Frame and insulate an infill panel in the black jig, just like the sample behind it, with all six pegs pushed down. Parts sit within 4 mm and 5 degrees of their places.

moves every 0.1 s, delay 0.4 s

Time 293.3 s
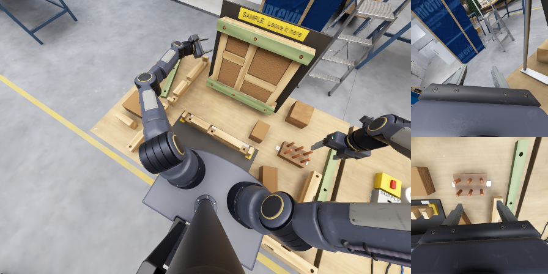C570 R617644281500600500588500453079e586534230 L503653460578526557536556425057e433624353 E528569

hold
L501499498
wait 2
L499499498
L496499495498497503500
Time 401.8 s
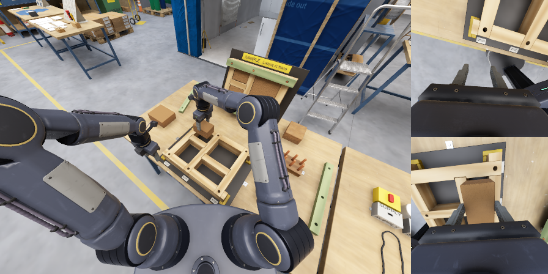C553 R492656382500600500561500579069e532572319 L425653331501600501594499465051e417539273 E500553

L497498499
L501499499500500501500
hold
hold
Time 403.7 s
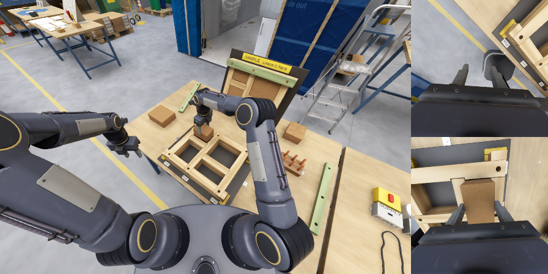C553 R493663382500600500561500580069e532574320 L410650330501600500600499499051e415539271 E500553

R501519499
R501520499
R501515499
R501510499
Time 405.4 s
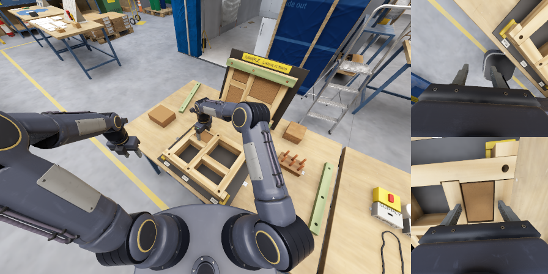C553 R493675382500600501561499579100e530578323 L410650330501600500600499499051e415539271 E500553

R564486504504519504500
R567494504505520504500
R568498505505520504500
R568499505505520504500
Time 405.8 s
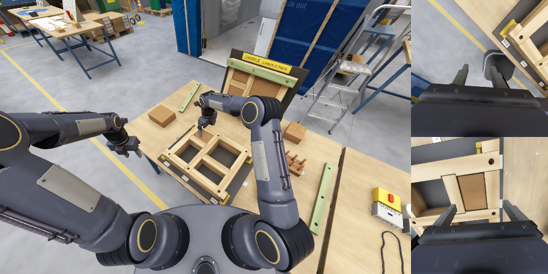C553 R504662383497600503569499572110e541568318 L410650330501600500600499499051e415539271 E500553

R569499505506521503500
R568499504506521502500
R569499505506521502500
R569499505506520502500
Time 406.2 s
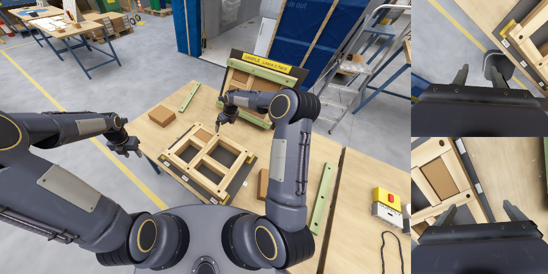C553 R531660385493599512587500549110e557562312 L410650330501600500600499499051e415539271 E500553

R570499505507520501500
R570498505507521500500
R569498505507521500500
R571499505507521499500
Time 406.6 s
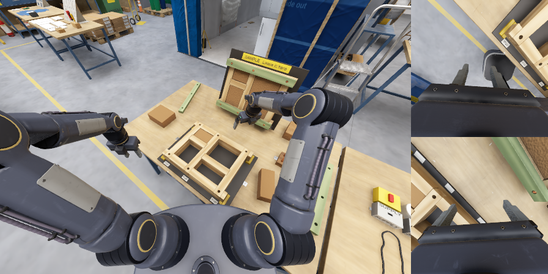C553 R560660387495597522598500520110e569560308 L410650330501600500600499499051e415539271 E500553

R571499505507520499500
R570499504506521498500
R569499504506521498500
R569499504506520497500
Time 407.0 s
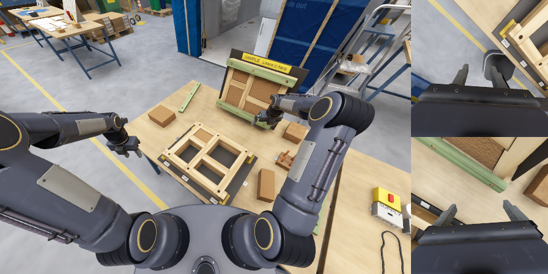C553 R586660389501595531600500494110e575561305 L410650330501600500600499499051e415539271 E500553

R569504503506520497500
R565513503506519497500
R551521502505515497500
R529526501503509498500
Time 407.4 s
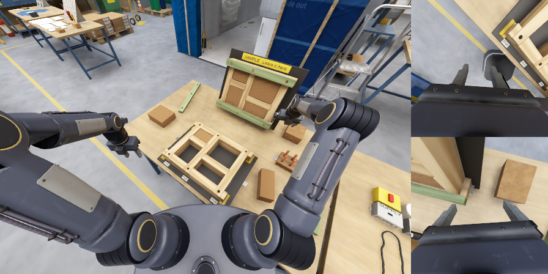C553 R619660391515592537592500461110e584568306 L410650330501600500600499499051e415539271 E500553

R513526500
R503520500
R499511500
R499504499
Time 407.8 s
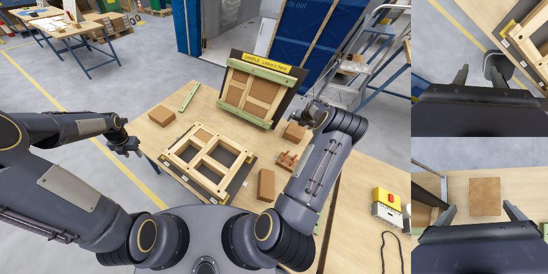C553 R643666392528588538580500440110e589580311 L410650330500600500600500499051e414539271 E500553

hold
hold
R499499499
L500500499
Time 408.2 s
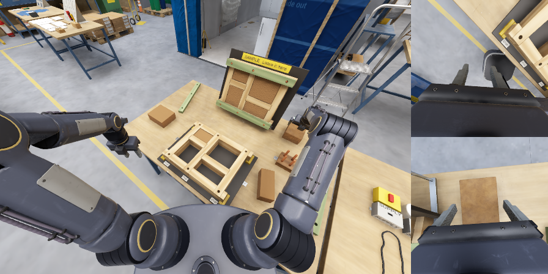C553 R645674392529588538579500439110e590585312 L410650330500600500600500499051e414539271 E500553

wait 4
R499499499
R498499499
hold
hold
hold
R500503501
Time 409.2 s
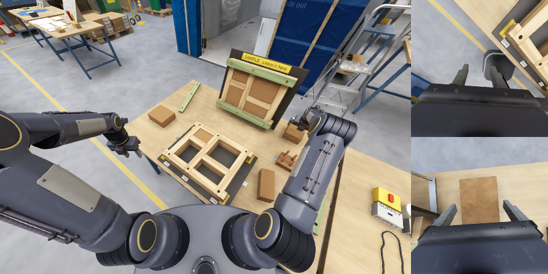C553 R645674392529588538579500439110e590584312 L410650330500600500600500499051e414539271 E500553

R501508503
R503514505
R505516506
R504514505
R503509504500500499483
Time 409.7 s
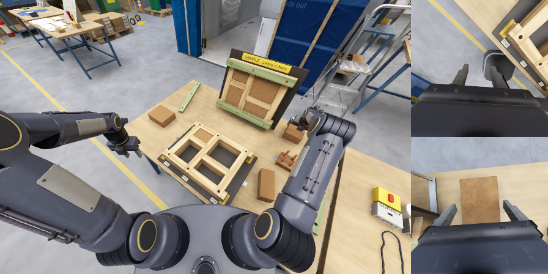C553 R645676393529588538579500439110e590586313 L410650330500600500600500499051e414539271 E500553

hold
hold
R500499499
hold
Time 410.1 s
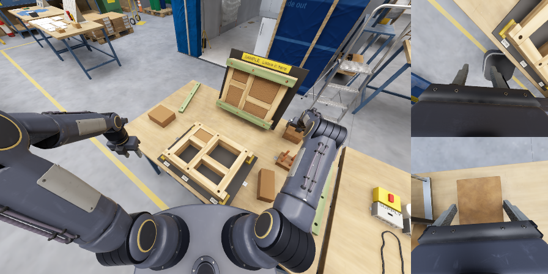C553 R647682396529588538579500439110e591594315 L410650330500600500600500499051e414539271 E500553

hold
R500498499501500500490
R500492499
R500481499
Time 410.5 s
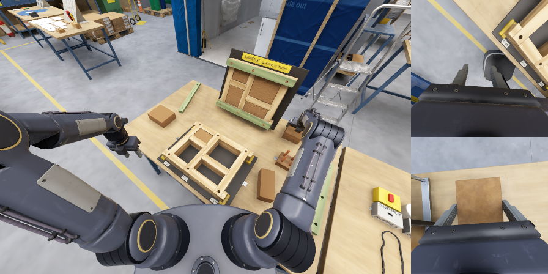C553 R647682396530588538579500439105e591594315 L410650330500600500600500499051e415539271 E500553

R499463499
R496449498
R487440494
R476439487
R459455479
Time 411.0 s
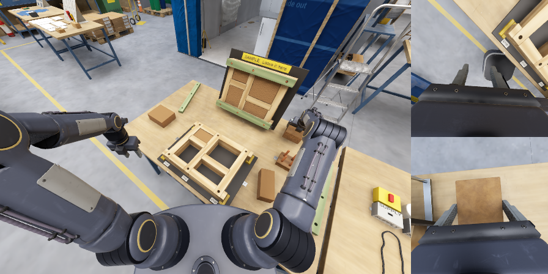C553 R647677396530587538579500439105e590589314 L410650330500600500600500499051e414539271 E500553

R446469473
R437485469
R436495468
R434499468
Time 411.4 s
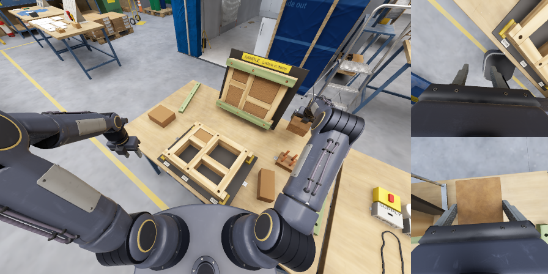C553 R642657393530587539579500439105e586575309 L410650330500600500600500499051e414539271 E500553

R435499471
R432500473
R432500476
R430499480
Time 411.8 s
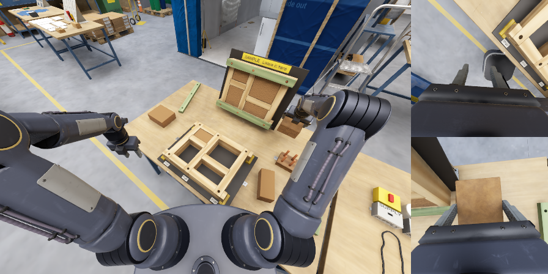C553 R615649380530587539579500439105e568551298 L410650330500600500600500499051e415539272 E500553

R430499484
R430500487
R429499489
R429499489e456501487
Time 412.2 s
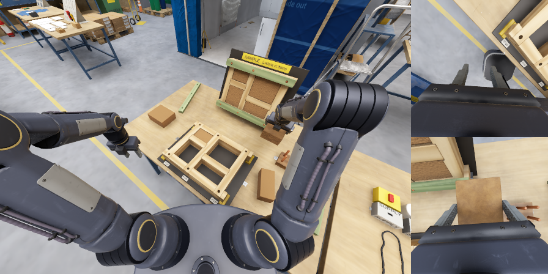C553 R586648370530587539579500439105e548543292 L410650330500600500600500499051e415539272 E500553

R430499489e459503486
R430499489
R431499490
R431499490
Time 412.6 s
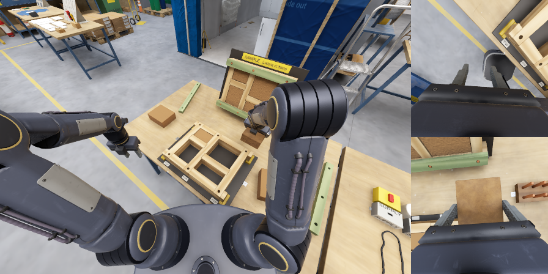C553 R557648366530587539579500439105e528542287 L410650331500600500600500499051e415539272 E500553

R431499490
R432499490
R430499489
R430500489
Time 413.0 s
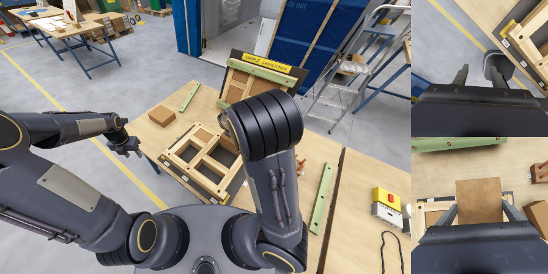C553 R527648362530587538579500439105e511545280 L410650331501600500600500499051e415539272 E500553

R432501489
R438507491
R445513492
R467518495
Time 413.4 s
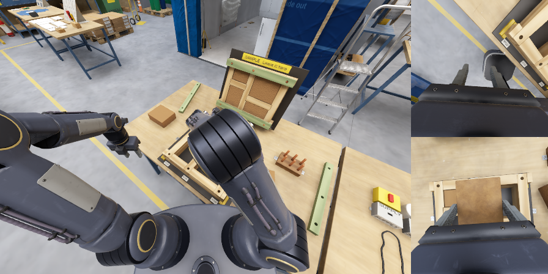C553 R498648358530587538579500439105e497551275 L410650331501600500600499499051e415539272 E500553

R485520497
R498519499
R501515499
R502508499
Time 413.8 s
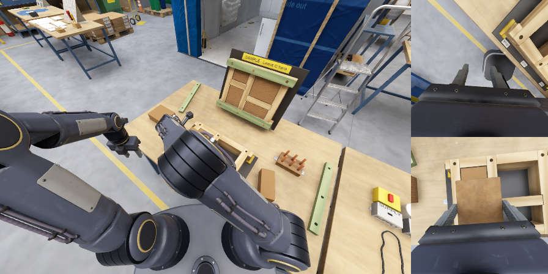C553 R473652355530587538579500439105e486561274 L410650331501600500600499499051e415539272 E500553

R502502499
hold
hold
hold
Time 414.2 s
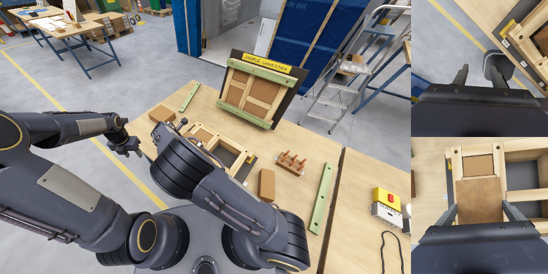C553 R471660355530587539579500439105e484564275 L410650331501600500600499499051e415539272 E500553

hold
hold
R502499499
hold
R502499499
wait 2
R502502499
R502506499
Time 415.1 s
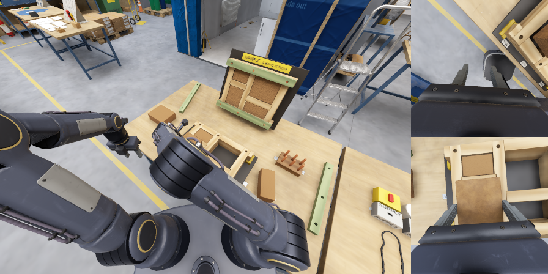C553 R472660355530587538579500439105e484564275 L410650331501600500600499499051e415539272 E500553

R502508499
R501507499
R501508499
R501512498
R501518499
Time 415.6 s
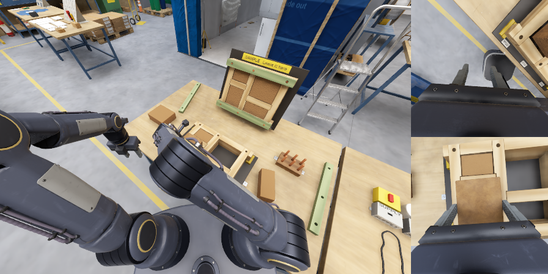C553 R472663355530587539579500439105e483565275 L410650331501600500600499499051e415539272 E500553

R500521499
R500519499
R501514499
R501507499
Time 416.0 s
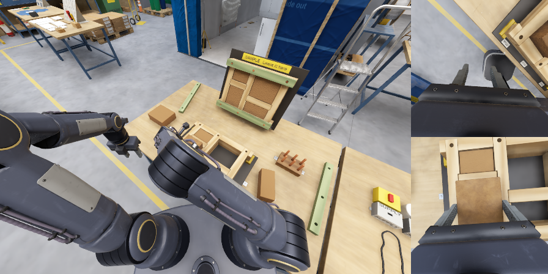C553 R472668355530587538579500439105e481568277 L410650331501600500600499499051e415539272 E500553

R501501499
hold
hold
R501499499499500500510
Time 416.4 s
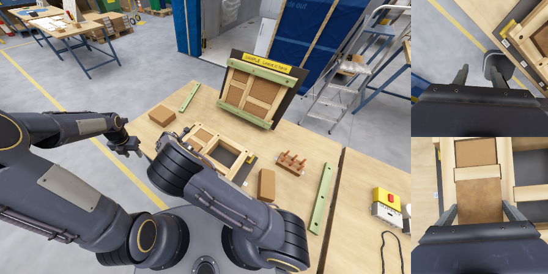C553 R472675355530587538579500439105e479572278 L410650331501600500600499499051e415539272 E500553

hold
hold
hold
hold
hold
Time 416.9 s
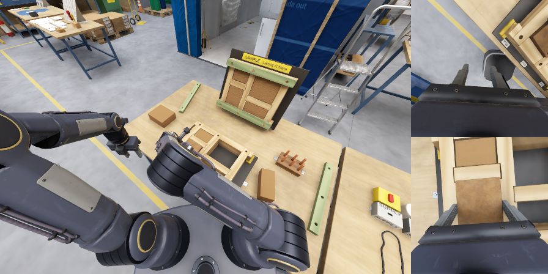C553 R472675355530588538579499439105e479572279 L410650331501600500600499499051e415539272 E500553

R501497499
R501493499
R501486499
R501479499
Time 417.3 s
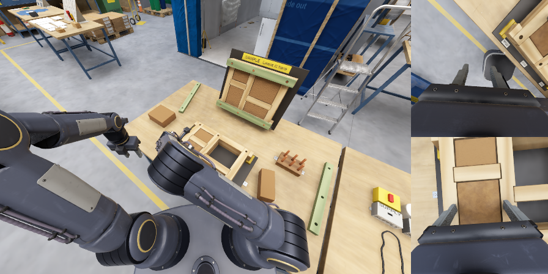C553 R472675355530588538579499439110e479572279 L410650331501600500600499499051e415539272 E500553

R501478499
R501483499
R501490499
hold
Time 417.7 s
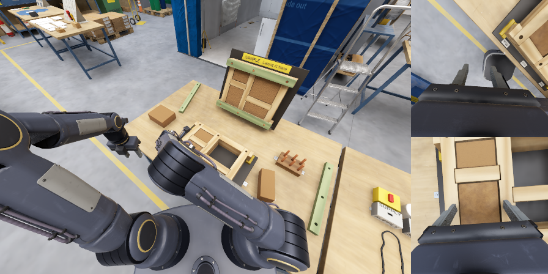C553 R472671355530588538579499439110e481569277 L410650331501600500600499499051e415539272 E500553

hold
R501499499
hold
B500502498
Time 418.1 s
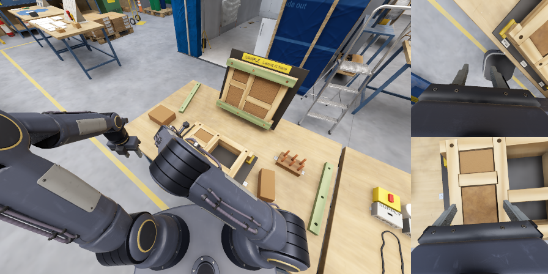C553 R472665355530588538579499439110e483566276 L410650331501600500600499499051e415539272 E500553

B502507492
B504516483
B505525474
B507533465
B509540457
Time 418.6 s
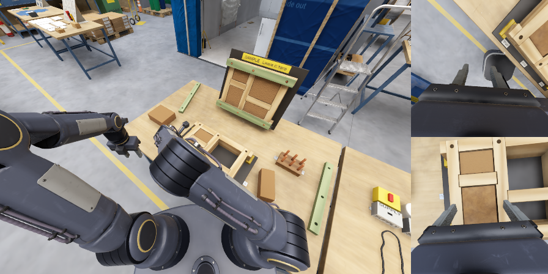C553 R472665355530588538579499439110e482566277 L410650331500600500600500499051e415539272 E500553

B512547449
B513553443
B515558437
B516563431
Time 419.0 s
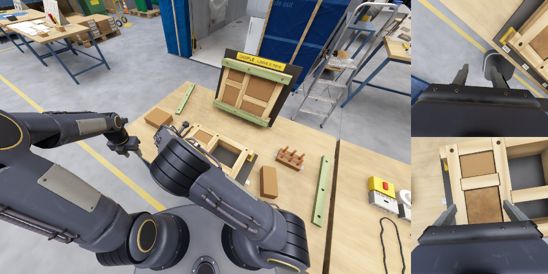C553 R472665355530588538579499439110e482566277 L410650331500600500600500499051e415539272 E500553

B517566428
B518569425
B519571422
B519571422
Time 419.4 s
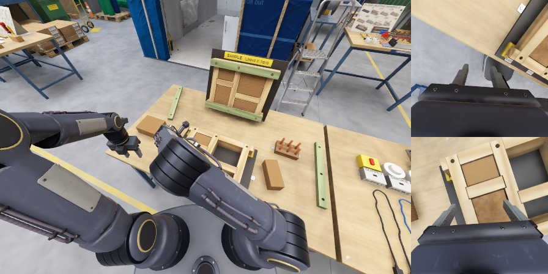C553 R472665355530588538579499439110e485566276 L410650331501600500600499499051e417539270 E500553

B519571423
B518568427
B517564430
B516563431
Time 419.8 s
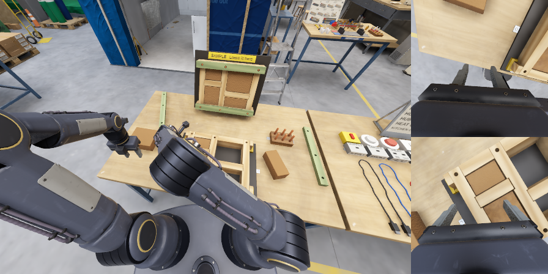C553 R472665355530588538579499439110e485566276 L410650331501600500600499499051e418539269 E500553

B515557438
B513552444
B511544453
B509537459
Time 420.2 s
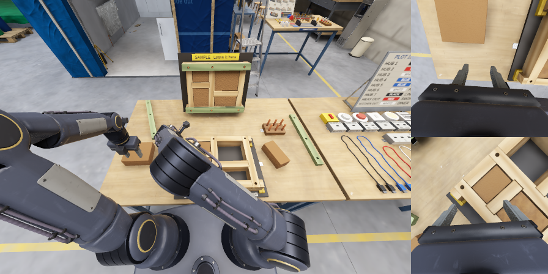C553 R472665355530588538579499439110e483566277 L411650331501600500600499499051e416539272 E500553

B507530467
B505523475
B502514486
B501506493
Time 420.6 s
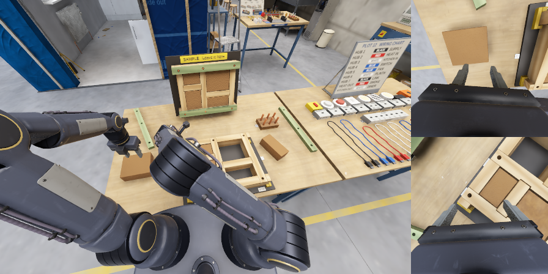C553 R473665355530588538579499439110e483566276 L411650331501600500600499499051e416539272 E500553

R501499498
hold
hold
hold
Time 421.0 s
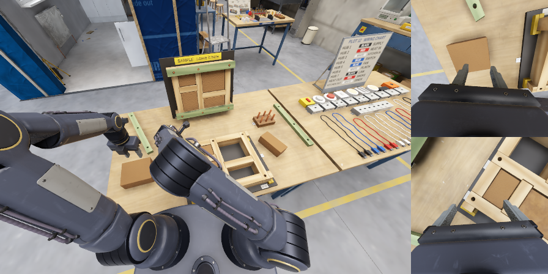C553 R473665355530588538579499439110e484566276 L411650330501600500600499499051e416539271 E500553

hold
hold
R500499499500499500460 L500499499500500500485
R494499496499496502460 L495502496500498498500
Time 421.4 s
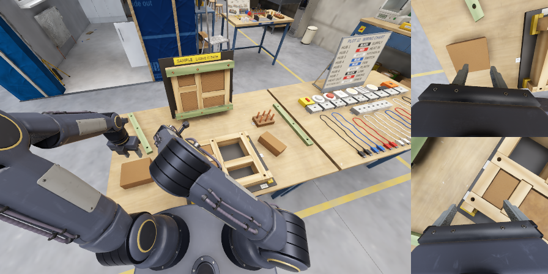C553 R472665355530588538579499439110e483566276 L410650331501600500600499499051e415539272 E500553

R485499493498492505460 L487506493500496495500
R471498487496485509460 L473511488501492489500
R457497482494477513460 L460517484502488484500
R448497477491472515460 L453523482503486482500
R444497475489469515466 L453527482503486483500
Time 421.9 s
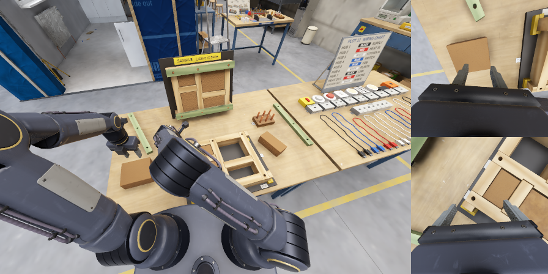C553 R470665354527589538581500442101e484565276 L409651330503600500600497501037e414540272 E500553

R442496473487468515500 L464529486503489487500
R445496472486469514500 L479527491502494492500
R445498471484469513500 L491523495501497496500
R450503472484471510500 L498516498
